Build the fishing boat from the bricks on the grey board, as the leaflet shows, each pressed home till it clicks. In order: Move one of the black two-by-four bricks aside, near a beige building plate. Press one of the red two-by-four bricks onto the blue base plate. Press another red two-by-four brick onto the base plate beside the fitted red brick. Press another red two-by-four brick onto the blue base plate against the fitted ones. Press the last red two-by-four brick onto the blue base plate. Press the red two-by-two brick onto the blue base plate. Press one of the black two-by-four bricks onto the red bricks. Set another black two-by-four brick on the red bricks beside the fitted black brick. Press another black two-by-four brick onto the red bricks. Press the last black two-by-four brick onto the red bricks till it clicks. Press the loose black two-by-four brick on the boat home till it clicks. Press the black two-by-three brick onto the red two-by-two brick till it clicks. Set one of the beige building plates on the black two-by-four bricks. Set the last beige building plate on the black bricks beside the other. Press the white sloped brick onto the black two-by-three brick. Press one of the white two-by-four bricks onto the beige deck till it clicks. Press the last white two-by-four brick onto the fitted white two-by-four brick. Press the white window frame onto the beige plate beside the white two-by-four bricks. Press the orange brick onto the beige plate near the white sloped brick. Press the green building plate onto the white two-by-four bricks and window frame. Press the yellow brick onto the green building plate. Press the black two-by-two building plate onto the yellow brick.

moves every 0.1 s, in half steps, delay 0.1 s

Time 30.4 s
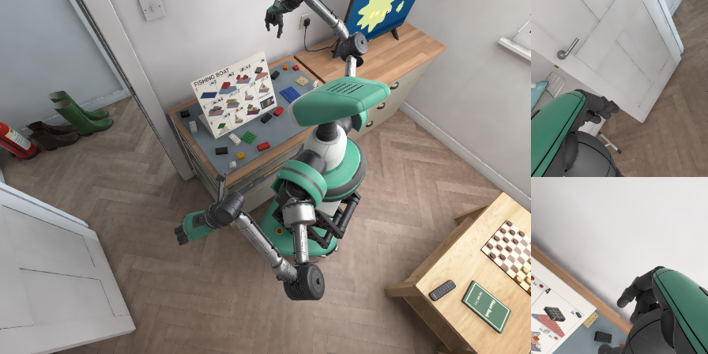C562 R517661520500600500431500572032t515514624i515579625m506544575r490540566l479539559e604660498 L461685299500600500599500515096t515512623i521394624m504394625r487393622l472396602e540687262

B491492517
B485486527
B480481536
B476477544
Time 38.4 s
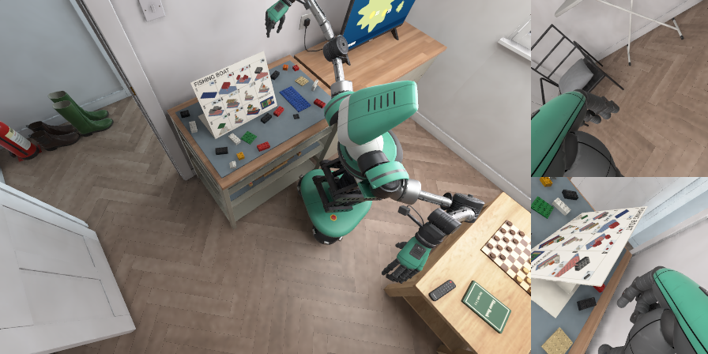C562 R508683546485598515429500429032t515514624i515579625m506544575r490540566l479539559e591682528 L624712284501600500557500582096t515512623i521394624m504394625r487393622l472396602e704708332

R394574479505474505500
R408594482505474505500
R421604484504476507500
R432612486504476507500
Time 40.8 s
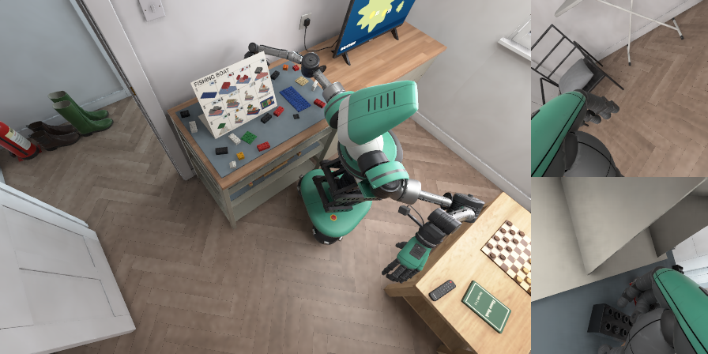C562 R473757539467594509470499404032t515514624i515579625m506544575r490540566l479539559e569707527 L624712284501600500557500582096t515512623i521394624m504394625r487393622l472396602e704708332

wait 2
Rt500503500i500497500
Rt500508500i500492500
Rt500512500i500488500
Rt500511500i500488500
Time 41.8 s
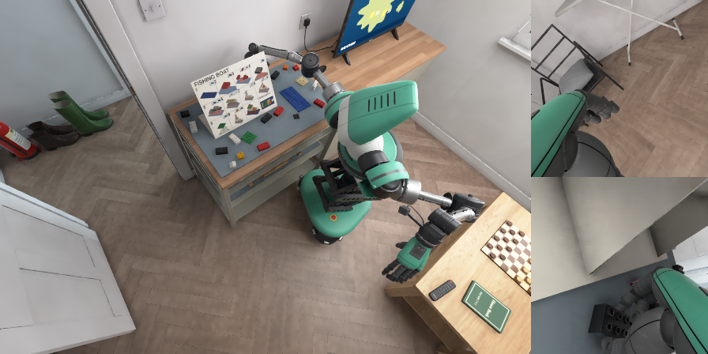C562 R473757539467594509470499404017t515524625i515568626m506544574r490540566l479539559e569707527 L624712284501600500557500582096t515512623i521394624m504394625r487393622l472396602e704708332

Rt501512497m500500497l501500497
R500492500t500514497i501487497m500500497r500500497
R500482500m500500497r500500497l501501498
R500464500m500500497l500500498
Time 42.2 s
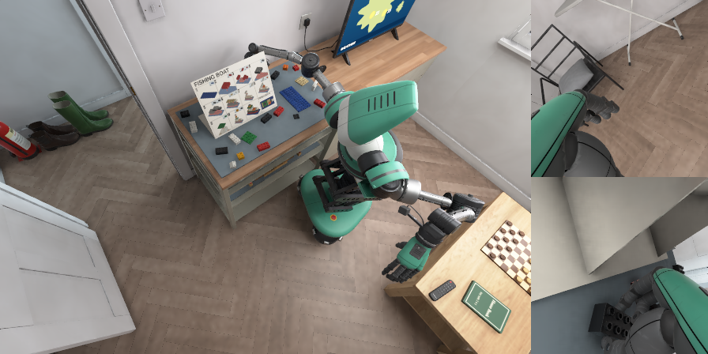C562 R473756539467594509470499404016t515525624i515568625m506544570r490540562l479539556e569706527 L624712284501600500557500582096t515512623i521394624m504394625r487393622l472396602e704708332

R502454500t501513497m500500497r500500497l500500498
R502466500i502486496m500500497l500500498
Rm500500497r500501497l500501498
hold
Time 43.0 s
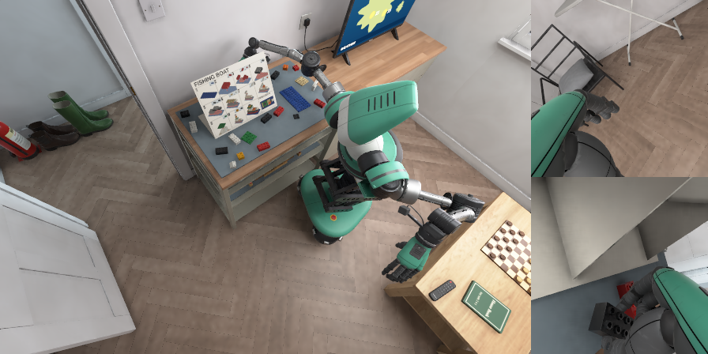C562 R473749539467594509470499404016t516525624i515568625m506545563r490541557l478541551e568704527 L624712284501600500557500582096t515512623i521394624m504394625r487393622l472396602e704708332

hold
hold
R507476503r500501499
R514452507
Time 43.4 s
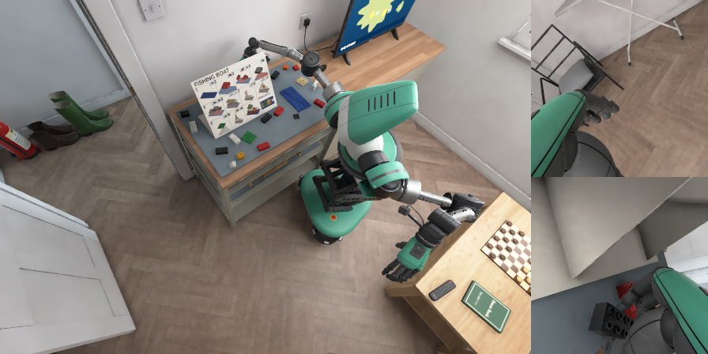C562 R474747539467594509471499404016t516525624i515568625m506545563r490542556l478542551e569704527 L624712284501600500557500582096t515512623i521394624m504394625r487393622l472396602e704708332

R530428514
R543414522500502500500
R554402525
R561398530
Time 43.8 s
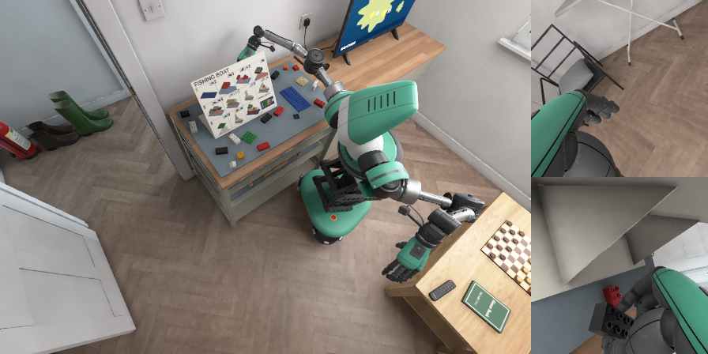C562 R482729544467594510470499405016t516525624i515568625m506545563r490543556l478542550e574701529 L624712284501600500557500583096t515512623i521394624m504394625r487393622l472396602e704708332

R570402534
R580410539
R591426544
R598442547500500498500
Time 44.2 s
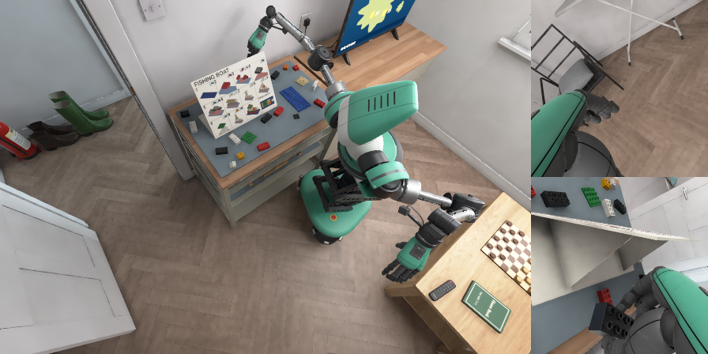C562 R498710552466594510470499405016t516525624i515568625m506545563r490543556l478542550e581698532 L624712284501600500557500582096t515512623i521394624m504394625r487393622l472396602e704708332

R591466542
R577484537
R568494533
R559494527500496498500e522508508
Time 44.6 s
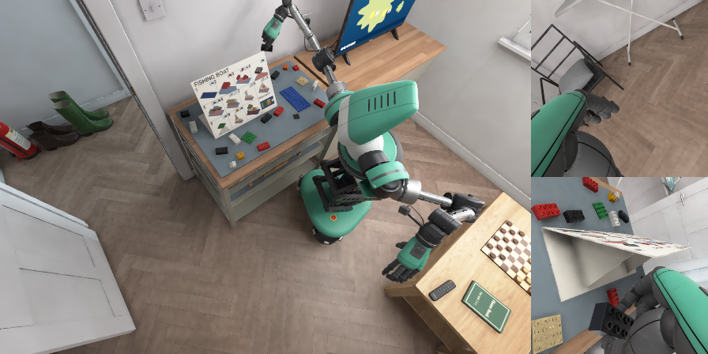C562 R515705561466594510470499405016t516525624i515568625m506545563r490543556l478542550e586703535 L624712284501600500557500582096t515512623i521394624m504394625r487393622l472396602e704708332

R549496520500494498500t499513497e529486504
R544498517502492498500e533476503
R540502516502492498500e533478501
R540500514500490500500e531474500
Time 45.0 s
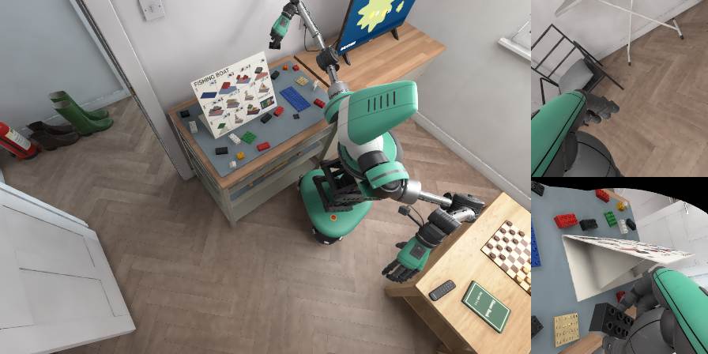C562 R526704565466594508476500403016t515525624i515568625m506545563r490543556l478542550e593700536 L624712284501600500557500583096t515512623i521394624m504394625r487393622l472396602e704708332

R540500514500490500500e528472496
R525502493500486500500e528480498
R500508451500478500500e528502506
R476532425500472498500e519526510
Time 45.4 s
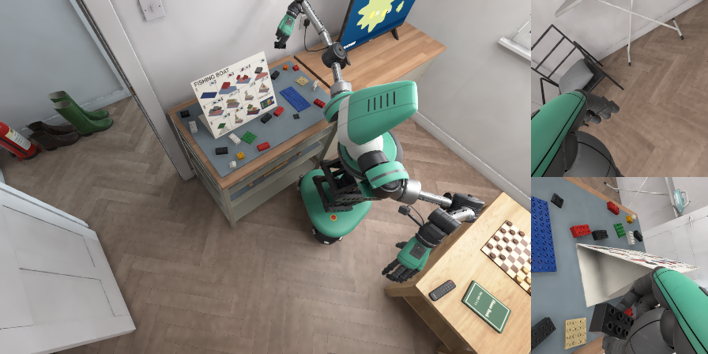C562 R529705561465594504487499401016t515525624i515568625m506545563r490543556l478542550e600697536 L624712284501600500557500582096t515512623i521394624m504394625r487393622l472396602e704708332

R460564427500470498500e506536511
R457592440500470500500e502536510
R464608454500470500500e503528505
R474612464500470500500
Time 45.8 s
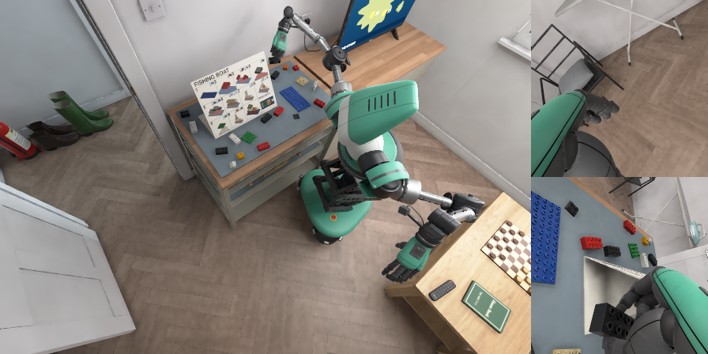C562 R521723547466594497509500400016t515525624i515568625m506545563r490543556l478542550e601704538 L624712284501600500557500582096t515512623i521394624m504394625r487393622l472396602e704708332

R480606472500472500500
R485592479500476500500
R491572488502482500500
R496544493502488500500
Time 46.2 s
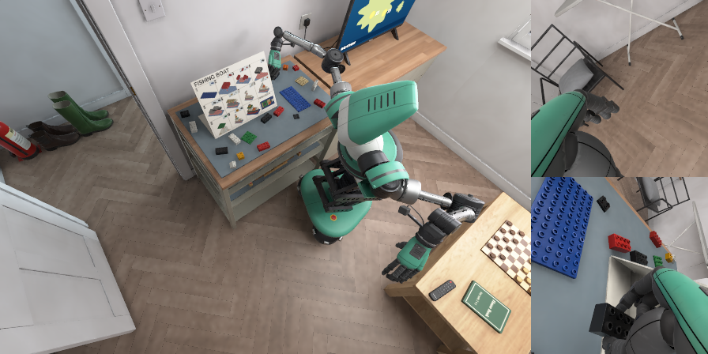C562 R518745542467594491528500404016t515525624i515568625m506545563r490543556l478542550e599707538 L624712284501600500557500582096t515512623i521394624m504394625r487393622l472396602e704708332

R499518496
hold
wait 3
R500500502
hold
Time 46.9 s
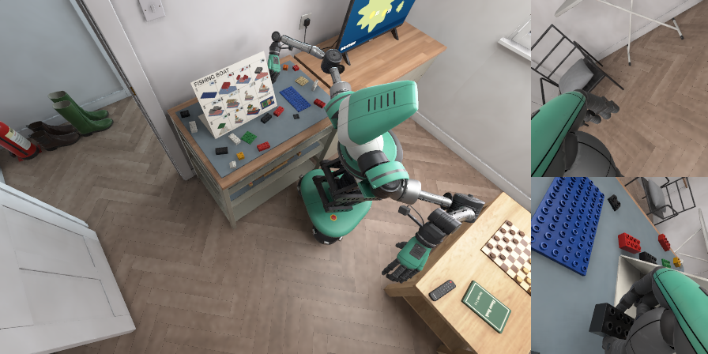C562 R518746542467594490529500404016t515525624i515568625m506545563r490543556l478542550e599708538 L624712284501600500557500582096t515512623i521394624m504394625r487393622l472396602e704708332

R500500502
hold
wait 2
R500528500
R500554500498500500500
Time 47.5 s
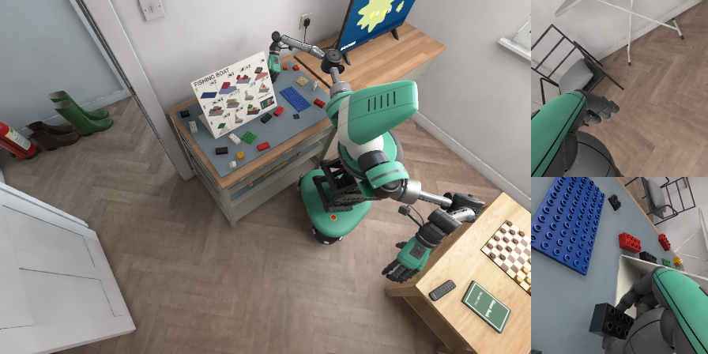C562 R518748542467594490529500404016t515525624i515568625m506545563r490543556l478542550e599708538 L624712284501600500557500582096t515512623i521394624m504394625r487393622l472396602e704708332

R500552502
R500534502
R502522500
R502512500
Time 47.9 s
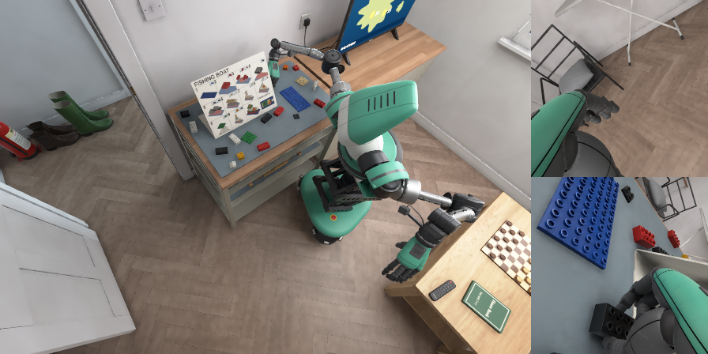C562 R518757542467594489529499404016t514525624i515567625m506545563r490543556l478542550e599708539 L624712284501600500557500582096t515512623i521394624m504394625r487393622l472396602e704708332

R502508500
Rt502510498i502490498
Rt501503500i501497500
Rt501500500i500501500
Rt500499500i500502500
Rt500499500i500503500
Rt500498500i500504500
Rt501494500i500508501m500500502r500499502l500499501
Rt502490500i500513501m500499506r500497503l501497503
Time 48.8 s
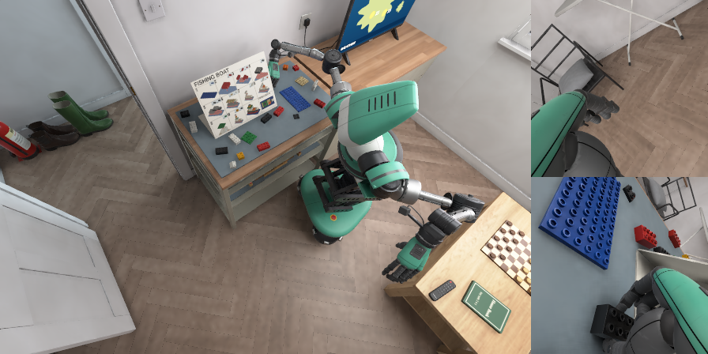C562 R518757542467594489529499404020t513522624i515568624m506545563r490542556l478542551e599708539 L624712284501600500557500582096t515512623i521394624m504394625r487393622l472396602e704708332

Rt502490500i500514501r500498506l500499504
Rt503492500i501515501m500500506r500499504l501499503
Rt502494500i501514500m500500506l501500505
Rt502496500r500501504
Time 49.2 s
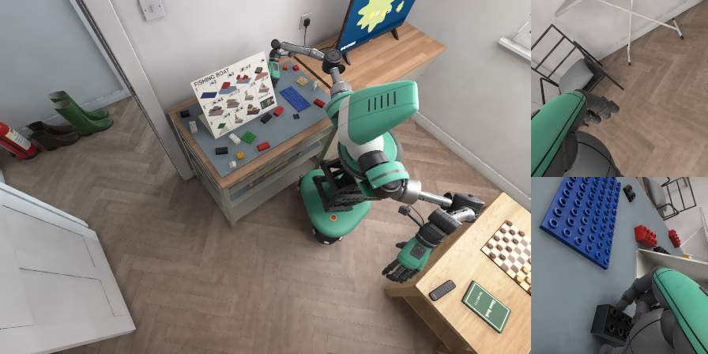C562 R518757542467594489529499404032t515513624i515576625m506544570r490540561l478540555e599708539 L624712284501600500557500582096t515512623i521394624m504394625r487393622l472396602e704708332

Ri501510500l500500504
R498502500502500500500t501501501i500502501m500500501r500500504
R498496500t501505500i500496500r500500501
R500478500t500511500i500490500m500500498r500500498l500500498
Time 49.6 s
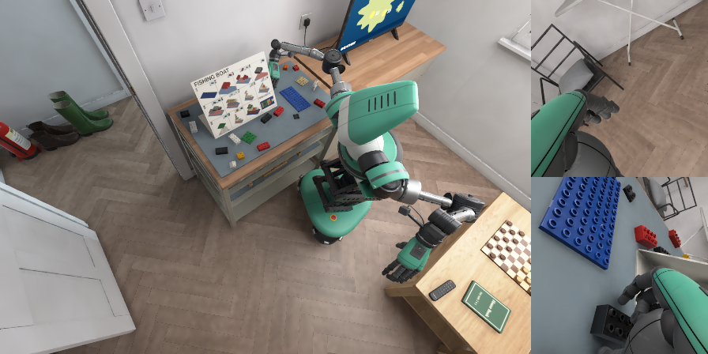C562 R518757542467594490529500404036t515512624i515583625m506544574r490540566l478539559e599708539 L624712284501600500557500582096t515512623i521394624m504394625r487393622l472396602e704708332

R500456500t500515498i501485499m500500497l501500497
R500426500t500512498i501487498m500500497r500500497
R502412498t500493501i500505501m500500502r500500502l500500502
R502440500i499510501m500500502r500500502l500500502
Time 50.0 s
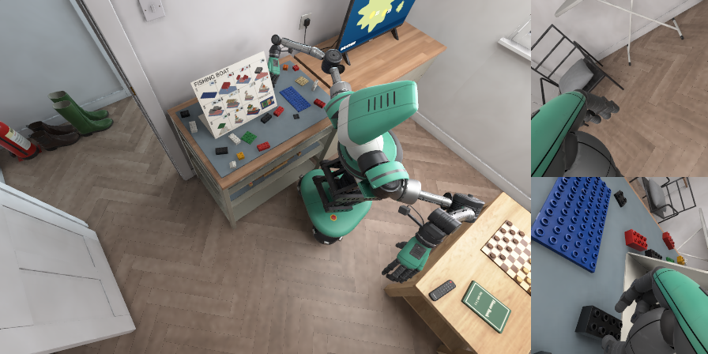C562 R518743542467594490529500404017t515525623i516569624m506544572r490541563l479539557e598708538 L624712284501600500556500583096t515512623i521394624m504394625r487393622l472396602e704708332

R500480500m500500503
Rt500497500r500500501l500500501
hold
R498500502498502500500t500499500i500501500
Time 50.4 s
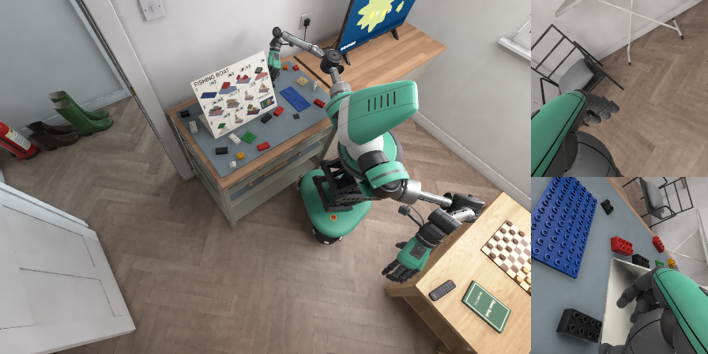C562 R518740542467594490529500404030t515516625i515578625m506544574r490541565l479539559e598708538 L624712284501600500557500582096t515512623i521394624m504394625r487393622l472396602e704708332

R484500513497508505500t500494500i500506500
R469502527496516509500
R453504538495524513500i500504500
R442506545493530516500
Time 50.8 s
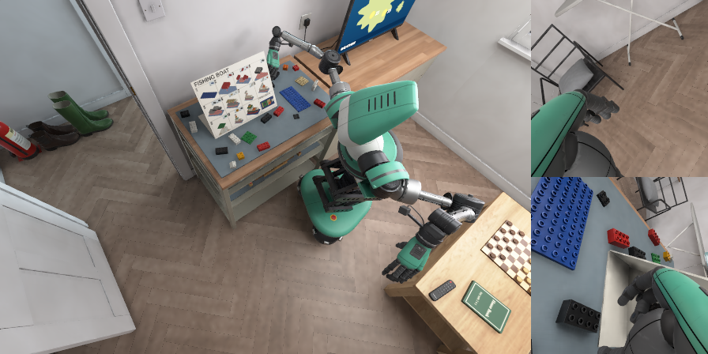C562 R513740546462592491521499402038t515511625i515584625m506544574r490541566l479539560e594710538 L624712284501600500557500582096t515512623i521394624m504394625r487393622l472396602e704708332

R430506535493534518500
R420504517493536518500
R417504495494536520500
R419502476494536520500
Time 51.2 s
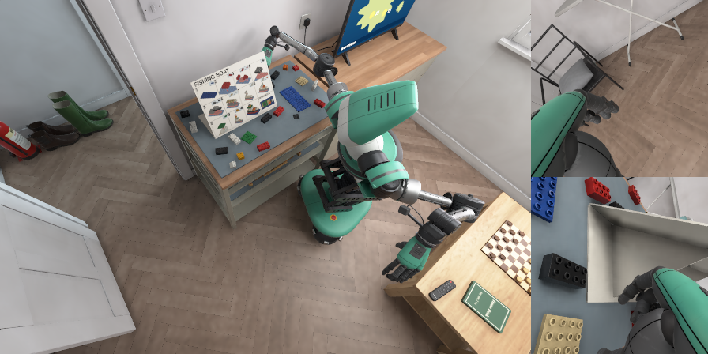C562 R495742551448585498493493400039t515510625i515584625m506544574r490541566l479539560e589713537 L624712284501600500557500582096t515512623i521394624m504394625r487393622l472396602e704708332

R422502461494536520500
R424504450492534520500
R424506446495524513500
R424506446497512507500
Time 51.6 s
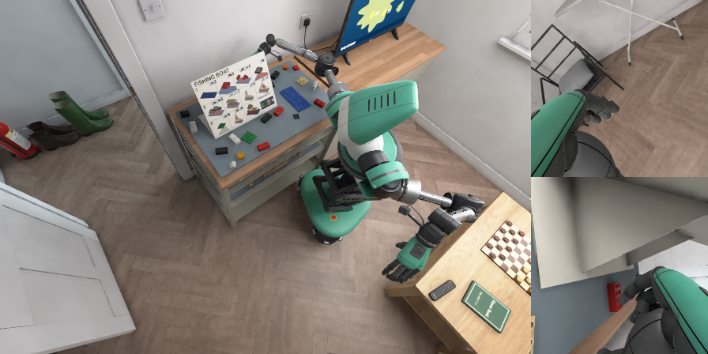C562 R480742543439579506473486405039t515510625i515584625m506544574r490541566l479539560e590713537 L624712284501600500557500582096t515512623i521394624m504394625r487393622l472396602e704708332

R424508446
R428508450
R435508452
R444506456
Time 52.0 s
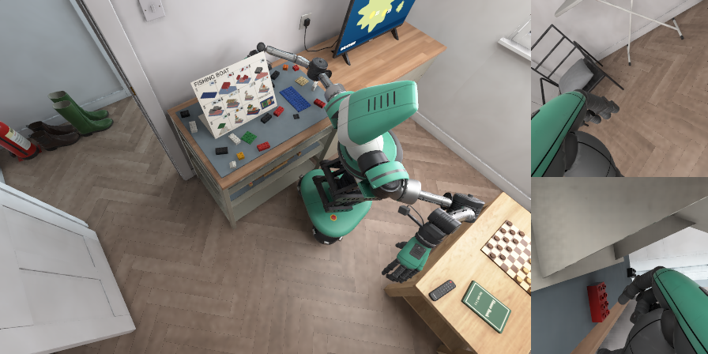C562 R464744532438579507470485406039t515510625i515584625m506544574r490541566l479539560e576720533 L624712284501600500557500582096t515512623i521394624m504394625r487393622l472396602e704708332

R454504467
R466504474
R481502486
hold
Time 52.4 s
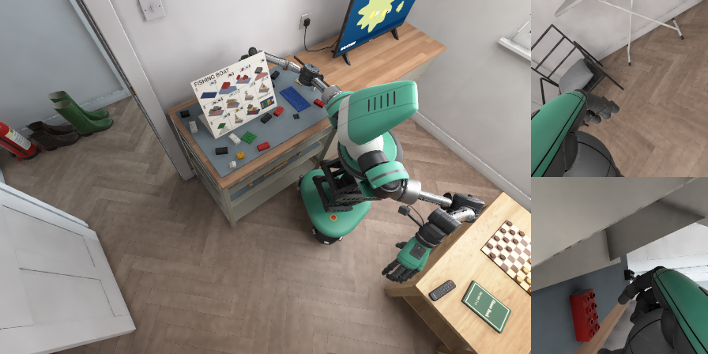C562 R455745525438578507470485406039t515510625i515584625m506544574r490541566l479539560e569723528 L624712284501600500557500582096t515512623i521394624m504394625r487393622l472396602e704708332

hold
hold
hold
hold
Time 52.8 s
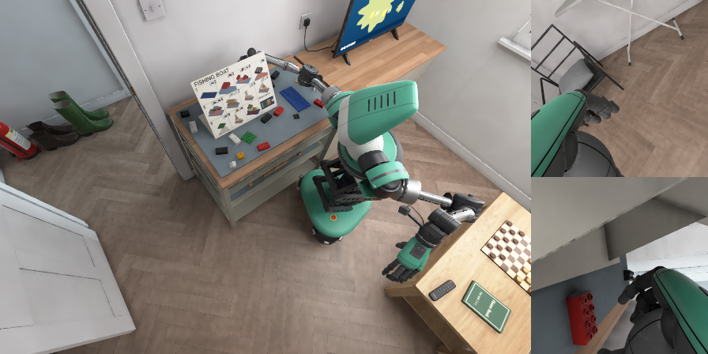C562 R455745525438578507470485406039t515510625i515584625m506544574r490541566l479539560e569723528 L624712284501600500557500583096t515512623i521394624m504394625r487393622l472396602e704708332

R500512498500498500500
R499524496
R499534494498498502500
R499536494498498502500
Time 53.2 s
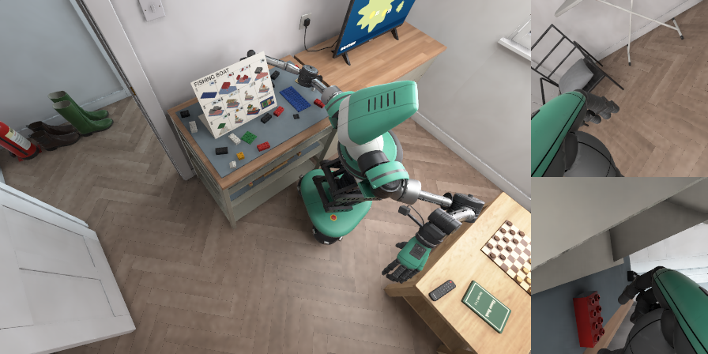C562 R455749524437578506472485405039t515510625i515584625m506544574r490541566l479539560e569725529 L624712284501600500557500582096t515512623i521394624m504394625r487393622l472396602e704708332

R500534498
R500530500
R502522500
R500512500
